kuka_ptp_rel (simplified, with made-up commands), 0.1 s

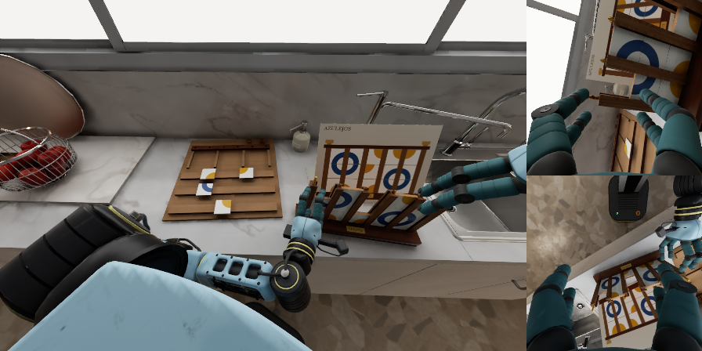R joints -37 135 68 110 -51 94 150, 379 -160 1306, 0 0 -100, 0 100 0, 112, tips 19 -66 131, 19 66 131, -19 66 131, -19 -66 131. L joints 6 21 -67 130 -64 -84 81, 417 58 1114, 98 12 -15, -11 -25 -96, 67, tips 18 41 131, 19 -41 131, -19 -41 131, -19 41 131. Torso joints 834. Base. Head 32 49. Camera 119 40 1532, 56 35 -75, 52 -85 0

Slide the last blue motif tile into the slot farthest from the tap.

R: PTP_REL {A1 0.03, A2 0.03, A3 0.03, A4 -0.08, A5 0.05, A6 0.07, A7 -0.02}
L: PTP_REL {A1 -1.89, A2 1.93, A3 3.90, A4 1.52, A5 1.73, A6 -1.59, A7 3.79}
L: GRIP(67.0)
